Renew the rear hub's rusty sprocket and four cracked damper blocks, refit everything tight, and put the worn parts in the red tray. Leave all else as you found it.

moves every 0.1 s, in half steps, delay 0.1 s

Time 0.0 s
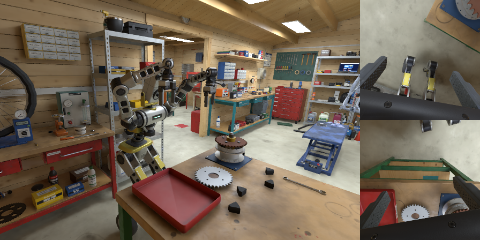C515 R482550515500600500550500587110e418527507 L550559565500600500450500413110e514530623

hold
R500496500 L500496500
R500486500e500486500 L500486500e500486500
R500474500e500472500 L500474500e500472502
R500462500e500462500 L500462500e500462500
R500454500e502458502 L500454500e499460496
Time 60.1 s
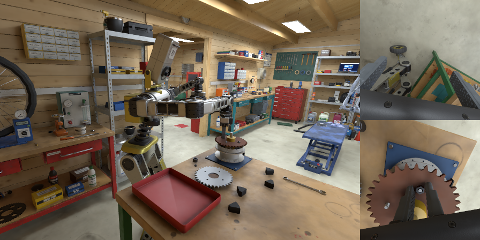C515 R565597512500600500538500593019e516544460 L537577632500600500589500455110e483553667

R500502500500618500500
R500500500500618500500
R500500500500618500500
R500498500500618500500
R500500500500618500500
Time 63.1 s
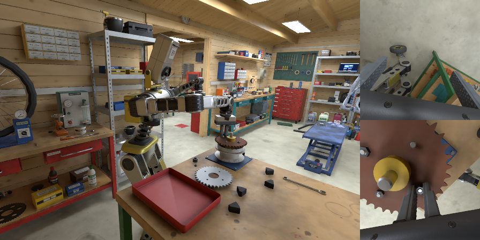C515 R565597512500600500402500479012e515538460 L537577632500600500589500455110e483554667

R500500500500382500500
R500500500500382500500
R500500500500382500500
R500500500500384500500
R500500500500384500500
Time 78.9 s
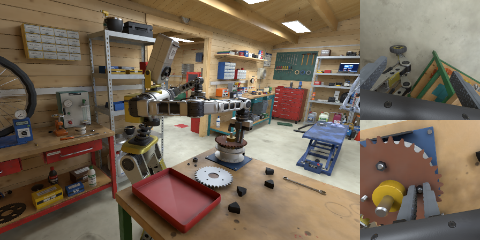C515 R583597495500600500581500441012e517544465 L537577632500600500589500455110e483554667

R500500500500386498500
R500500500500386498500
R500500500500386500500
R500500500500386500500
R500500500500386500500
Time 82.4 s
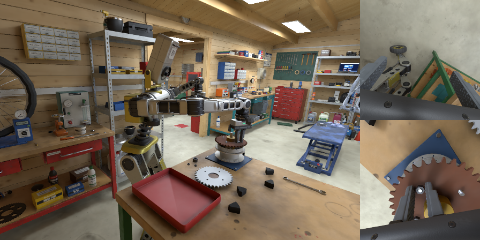C515 R583597495501600500403501478019e517543464 L537577632500600500589500455110e483554667

R500500500500608500500
R500500500500568500500
R500500500500526500500
R500500500
hold
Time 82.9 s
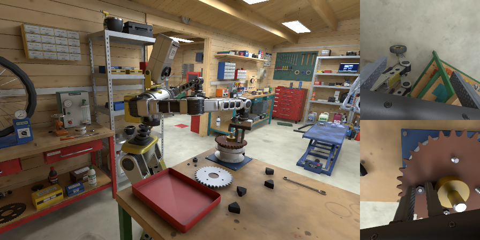C515 R583597495500600500413500550019e517542465 L537577632500600500589500455110e483554667

hold
hold
R500500500500500500481
hold
hold
hold
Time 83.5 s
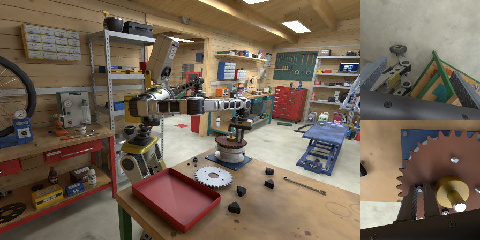C515 R583597495500600500413500550012e517542465 L537577632500600500589500455110e483554667

R500500500500474500500
R500500500500428500500
R500500500500394500500
R500500500500384500500
R500500500500382500500
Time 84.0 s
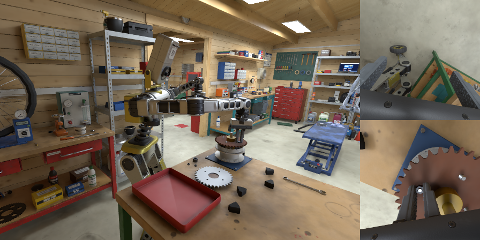C515 R583597495500600500400500495012e517542465 L537577632500600500589500455110e483554667

R500500500500382500500
R500500500500382500500
R500500500500382500500
R500500500500384500500
R502500500500384500500
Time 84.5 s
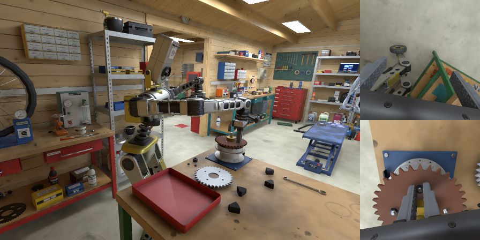C515 R583597495500600500458500409012e517543465 L537577632500600500589500455110e483554667

R502500500500382500500
R502500500502382498500
R500500500502382498500
R500500500500382500500
R500500500500382500500
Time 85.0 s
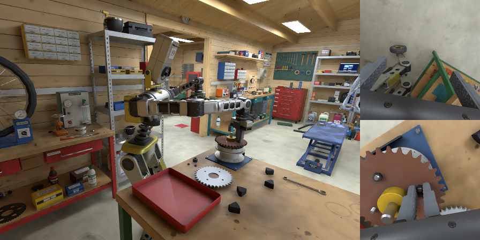C515 R583597495500600500552500415012e517544464 L537577632500600500589500455110e483554667

R500500500500382500500
R500500500500382500500
R500500502500382500500
R500500502500384500500
R500500502500384500500
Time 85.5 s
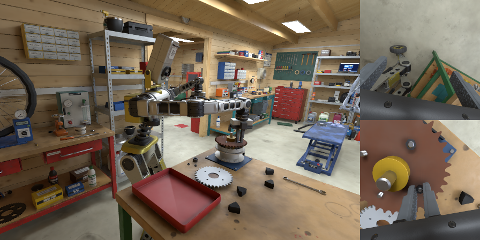C515 R583597495500600500598500518012e517544465 L537577632500600500589500455110e483554667

R500500502500382500500
R500500502500382500500
R500500502500382500500
R500500500500382500500
R500500500500408500500
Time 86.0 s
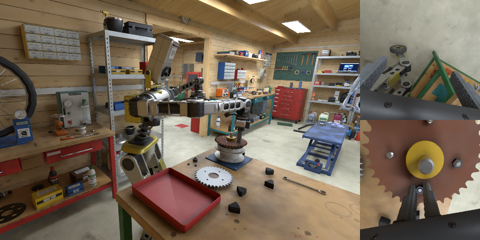C515 R583597495500600500530500595012e517545465 L537577632500600500589500455110e483554667

R498500500500454500500
R498500500500488500510
R498500500500500500507
hold
hold
hold
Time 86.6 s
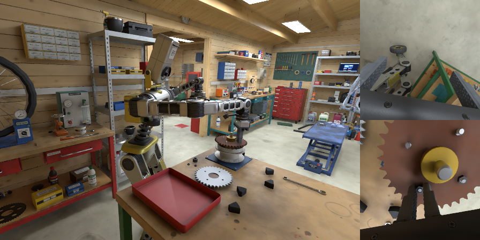C515 R583597495501600500499500600012e517545464 L537577632500600500589500455110e483554667

hold
R500500500
hold
R500500500500526500500
R500500500500572500500
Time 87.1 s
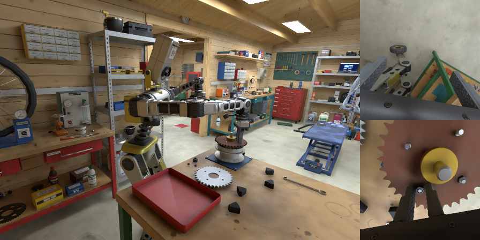C515 R583597495500600500502500600019e517545464 L537577632500600500589500455110e483554667

R500500500500606500500
R502500500500616500500
R500500500502618500500
R500500500502618500500
R500500498500618500500
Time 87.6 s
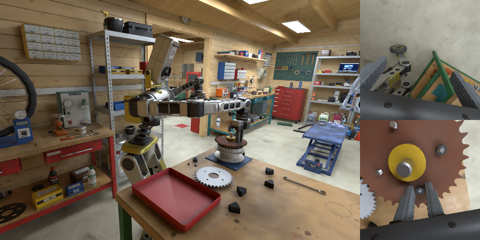C515 R583597495500600500578500563019e517545464 L537577632500600500589500455110e483554667

R500500500500618502500
R500498500500616500500
R500500500500616500500
R500500500500618500500
R500500500500618500500
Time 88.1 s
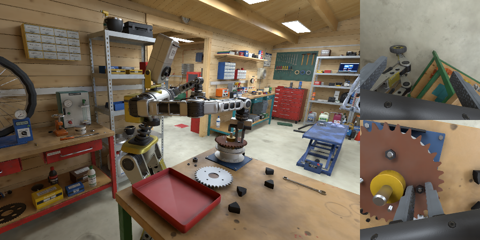C515 R583597495500600500587500451019e517544465 L537577632500600500589500455110e483554667

R500500500500618500500
R500500500500618500500
R500500500500618500500
R500500500500616500500
R500500500500616500500
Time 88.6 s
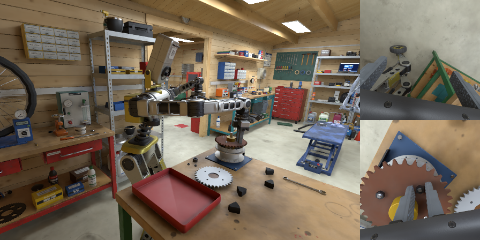C515 R583597495500600500507500400019e517544465 L537577632500600500589500455110e483554667

R500500500500618500500e498490500
R500500500500618500500
R500500500500618500500
R500500500500618500500
R500500500500618500500
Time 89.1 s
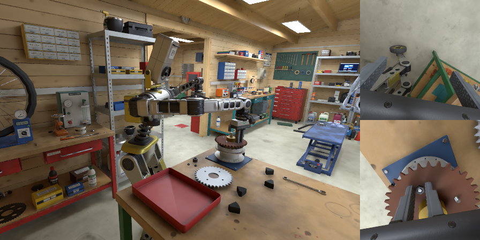C515 R583597495500600500410500457019e517543465 L537577632500600500589500455110e483554667

R500500500500618500500
R500500500502616500500
R500500500502590500500
R500500500500546500500
hold
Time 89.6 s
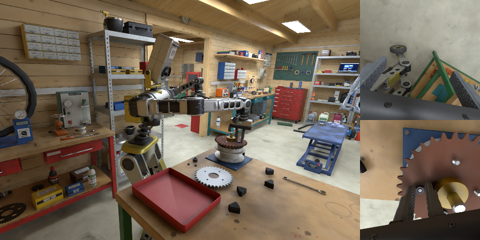C515 R583597495500600501412500548019e517542464 L537577632500600500589500455110e483554667

hold
hold
R500500500500500502481
hold
hold
hold
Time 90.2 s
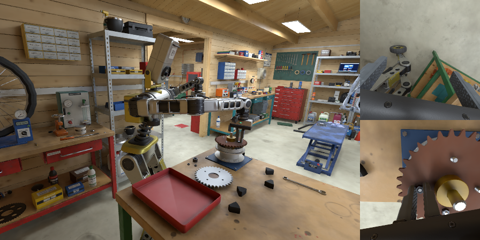C515 R583597495500600500413500550012e517542465 L537577632500600500589500455110e483554667

R500500500500474500500
R500500500500426498500
R500500500500394498500
R500500500500384500500
R500500500500384500500
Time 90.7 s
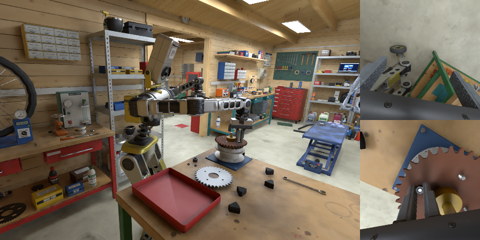C515 R583597495500600500400500496012e517542465 L537577632500600500589500455110e483554667

R500500500500382500500
R500500500500382500500
R500500500500382500500
R500500500500382500500
R500500500500382500500
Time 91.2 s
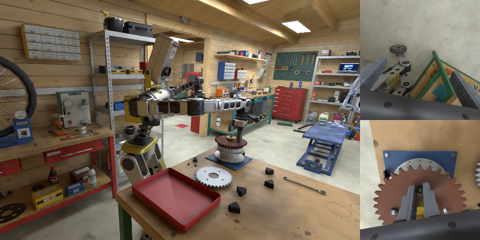C515 R583597495500600500458500409012e517543465 L537577632500600500589500455110e483554667

R500500500500384498500
R500500500500384498500
R500500500500382500500
R500500500500382500500
R500500500500382500500
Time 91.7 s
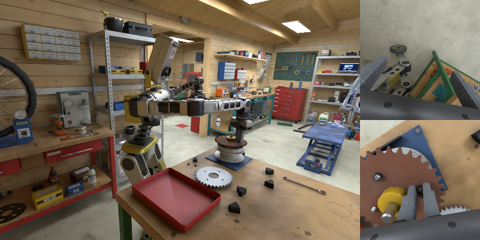C515 R583597495500600500561500421012e517544464 L537577632500600500589500455110e483554667

R500500500500382500500
R500500500500382500500
R500500500500382500500
R500500502500382500500
R500500502500382500500
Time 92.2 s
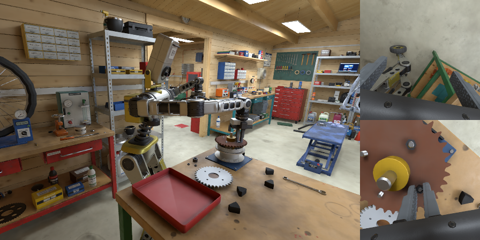C515 R583596495500600500600500507012e517544465 L537577632500600500589500455110e483554667

R500500502500384500500
R500500500500384500500
R500500500500382500500
R500500500500382500500
R500500500500408500500
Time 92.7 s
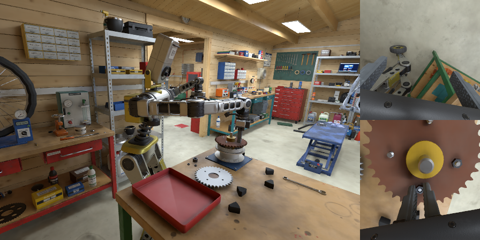C515 R583596495500600500530500595012e517545465 L537577632500600500589500455110e483554667

R500500500500454500500
R500500500500488500510
R500500500500500500507
hold
hold
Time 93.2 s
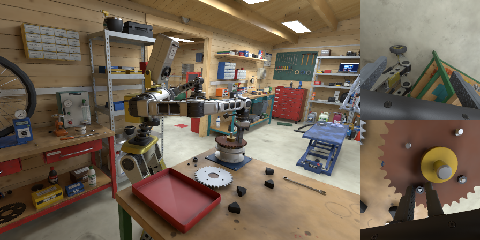C515 R583596495500600500499500600019e517545465 L537577632500600500589500455110e483554667

R500500500500526500500
R500500500500570500500
R500500500500600500500
R500500500500610500500
R500500500500612500500
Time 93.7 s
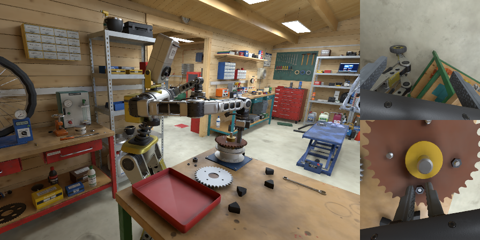C515 R583596495500600500551500586019e517545465 L537577632500600500589500455110e483554667

R500500500500614500500
R500500500500614500500
R500500500500612500500
R500500500500612500500
R500500500500614500500
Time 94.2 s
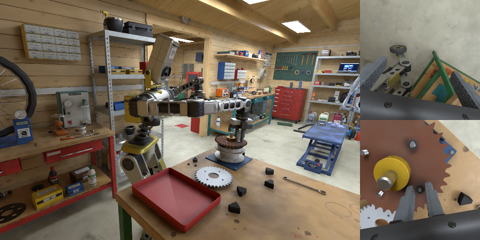C515 R583596495500600500600500499019e517544465 L537577632500600500589500455110e483554667

R500500500500614500500
R500500500500612500500
R500500500500612500500
R500500500500612500500
R500500500500612500500
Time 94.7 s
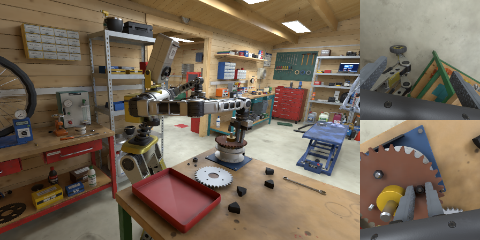C515 R583596495500600500549500413019e517544465 L537577632500600500589500455110e483554667

R500500500500614500500
R500500500500614500500
R500500500500612500500
R500500500500612500500e498490500
R498500500500612500500
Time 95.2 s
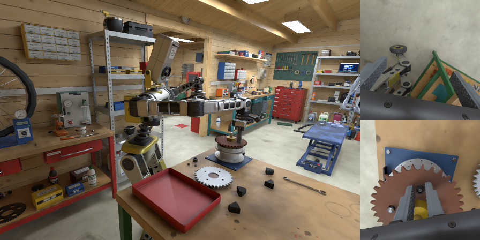C515 R583597495500600500449500414019e517544465 L537577632500600500589500455110e483554667

R500498500500588500500
R500500500500544500500
R500500500500512500481
hold
R500500500
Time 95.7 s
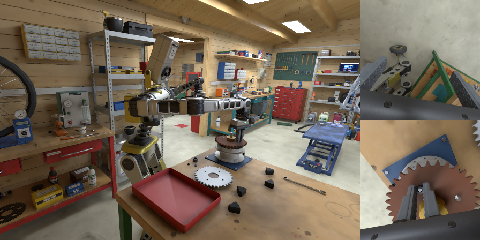C515 R583596495500600500413500450013e517542465 L537577632500600500589500455110e483554667

hold
R500500500500474500500
R500500500500432500500
R500500500500402500500
R500500500500392500500
R500500500500390500500
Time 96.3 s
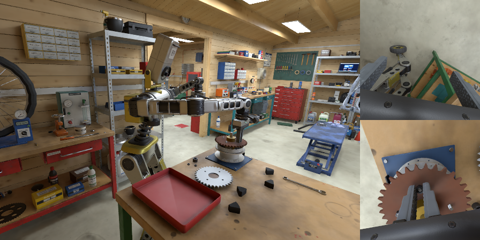C515 R583596495500600500442500418012e517543465 L537577632500600500589500455110e483554667

R500500500500390500500
R500500500500390500500
R500498500500390500500
R500498500500390500500
R500498500500390500500
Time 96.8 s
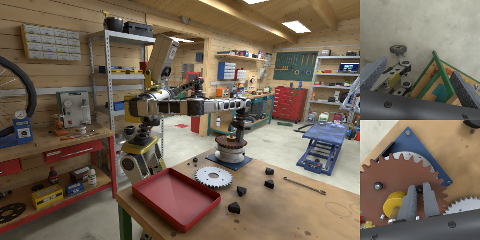C515 R583596495500600500530500404012e517543465 L537577632500600500589500455110e483554667

R500498500500390500500
R500498500500390500500
R500498500500390500500
R500498500502390500500
R500498502502390500500
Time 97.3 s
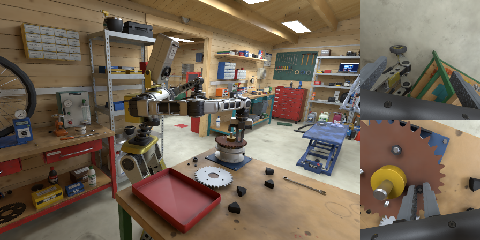C515 R583596495500600500599500485012e517544465 L537577632500600500589500455110e483554667

R500498502500392500500
R500498502500390500500
R500500500500390500500
R500494500500414500500
R500484500500458500500
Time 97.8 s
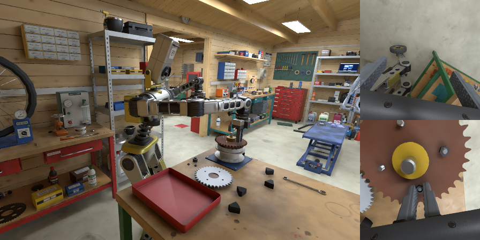C515 R583596495500600500564500577012e517544465 L537577632500600500589500455110e483554667

R500482500
hold
hold
hold
R485482495500518500500
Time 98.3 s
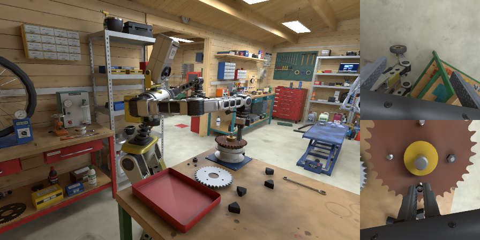C515 R583593495500600500549500587012e517543465 L537577632500600500589500455110e483554667

R464468488500536500500
R433478477500552500500
R408498470502562500500
R392510462502572500500
R382514460502578502500
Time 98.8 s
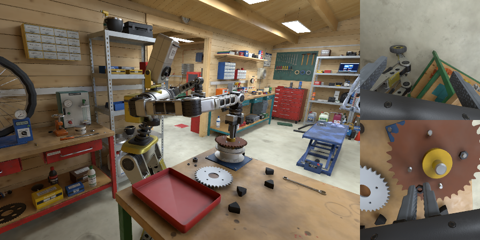C515 R570589491501600500576499565012e510541449 L537577632500600500589500455110e483554667

R381528462500580502500
R385544463500582502500e427512424
R389560463502582502500e423516432
R391568464502580502500
R393570464502580502500
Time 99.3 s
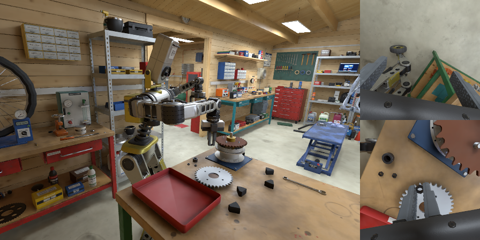C515 R539598480501600500600499496012e491544427 L537577632500600500589500455110e483554667

R397570465502582502500
R420576474500572502500
R452584485500556502500
R481576494500532502500
R495556497500512500500
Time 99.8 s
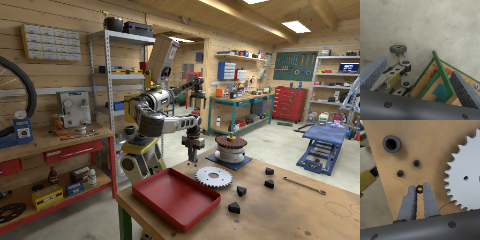C515 R517616473500600500579500438012e473553417 L537577632500600500589500455110e483554667

R498530500
R500510500
hold
hold
R500500500500500500510
R500500500500500500509
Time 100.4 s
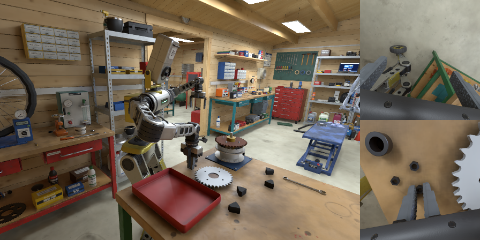C515 R516627473500600500572500431012e473556417 L537577632500600500589500455110e483554667

hold
hold
R500490500500504500500
R500460500500510500500
R509432504500524500500
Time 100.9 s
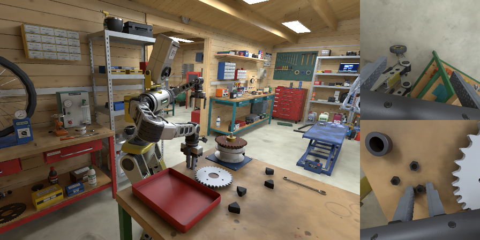C515 R516627473500600500572500431021e473556417 L537577632500600500589500455110e483554667

R534414522500552500500e534462512
R563408538500576500500e567458529
R583412549500586500500e584460545 Le496492501
R590420555500586502497e586464554
R594424557500584500500e586462566
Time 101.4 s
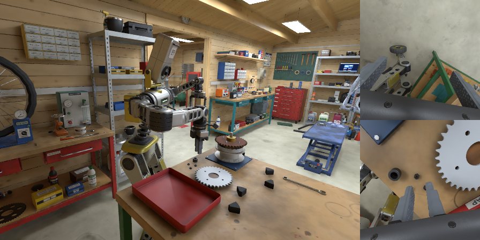C515 R525606478500600500535500406021e484547422 L537577632500600500589500455110e482553668

R598428558500584500500
R601438561500584500500
R607450564500586500500
R611458565500586498500
R607468564500582498500
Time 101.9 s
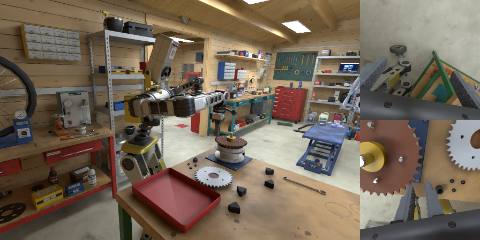C515 R555586496499600500451500413018e506537443 L537577632500600500589500455110e482553668

R596486556498572498500
R587502550498566498500
R571520538498556498500
R551538528498544498500
R530538513500528498500
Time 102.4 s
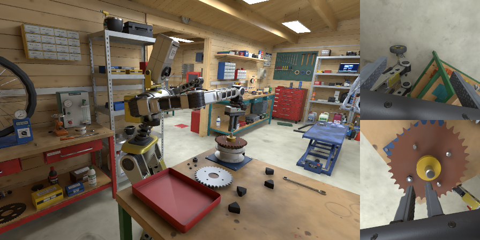C515 R579583511499600500408499461018e518536473 L537577632500600500589500455110e482553668

R514522503500512498500
hold
hold
hold
R500522498
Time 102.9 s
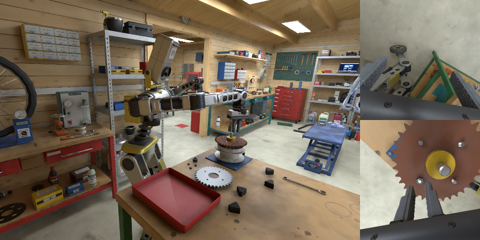C515 R583588512500600500404500473018e519539478 L537577632500600500589500455110e482553668

R500542498
R500546498
R500534500
R500518500
R500506500500500500482
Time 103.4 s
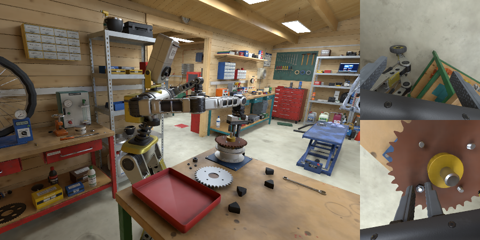C515 R583596512500600500404500473018e520543477 L537577632500600500589500455110e482553668

hold
hold
hold
R500500500500492500500
R500500500500454500500
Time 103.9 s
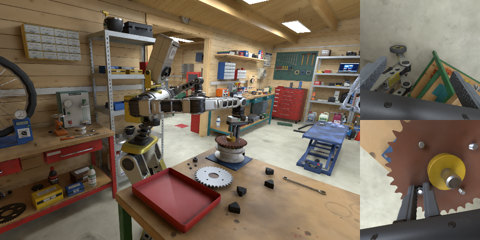C515 R583597512500600500404500472012e520543477 L537577632500600500589500455110e482553668

R500500500500414500500
R500500500498394500500
R500500500498390500500
R500500500500388500500
R498500500500390500500
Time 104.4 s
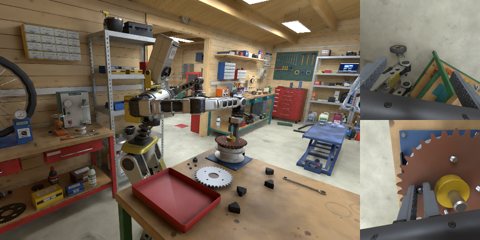C515 R583597512500600500456500410012e520543477 L537577632500600500589500455110e482553668

R498500500500390500500
R498500500500390500500
R498500500500390500500
R498500500500390502500
R498500498500388502500
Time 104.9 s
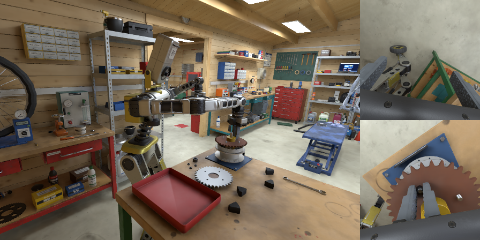C515 R583597512501600500554500416012e520544476 L537577632500600500589500455110e482553668

R498500498500388500500
R498500498500390500500
R500500498500390500500
R500500498498390500500
R500500498498390500500
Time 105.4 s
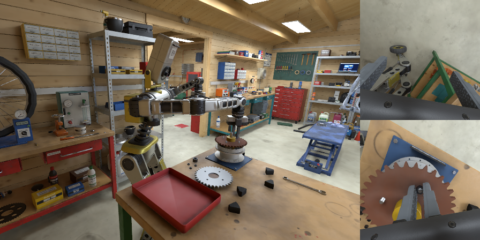C515 R583597513500600500600500493012e520544476 L537577632500600500589500455110e482553668

R500500498500390500500
R500500498500390500500
R500500498500390500500
R500500498498388500500
R500500498498388500500
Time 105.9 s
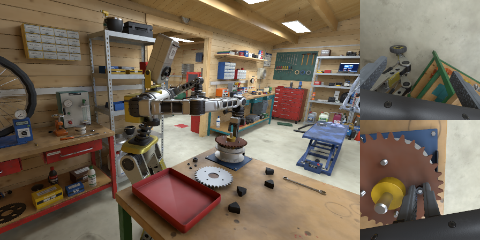C515 R583597512500600500549500587012e520545476 L537577632500600500589500455110e482553668

R500500500500398500500
R500500500500436500500
R500500500500476500510
R500500500500496500507
hold
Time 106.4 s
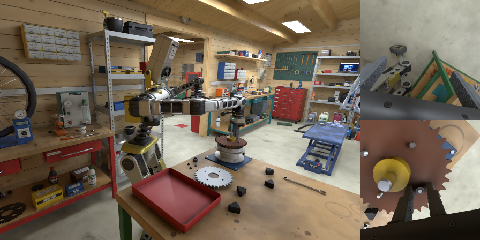C515 R583597512500600500492500600022e520545476 L537577632500600500589500455110e482553667

hold
R500500500500508500500
R500500500500548500500
R500500500500592500500
R500500500500612500500
